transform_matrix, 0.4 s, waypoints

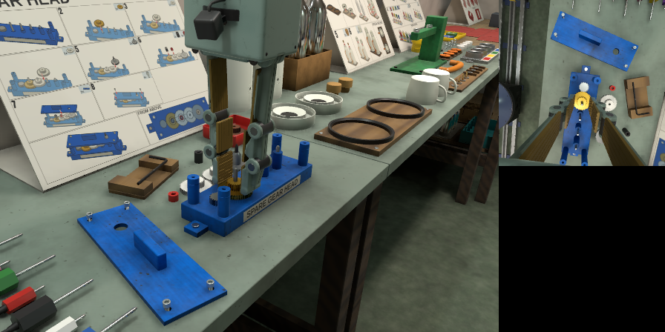R 813 326 59, 0 0 -100, 100 2 0, 36. Base. Camera 464 774 331, 53 -73 -42, -80 -60 4
matrix: -0.018 1.000 0.003 0.813 1.000 0.018 0.000 0.326 0.000 0.003 -1.000 0.059; gripper: 0.036
base: 0.000 0.000 0.000

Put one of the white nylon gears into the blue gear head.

matrix: -0.018 1.000 0.003 0.820 1.000 0.018 0.000 0.326 0.000 0.003 -1.000 0.097
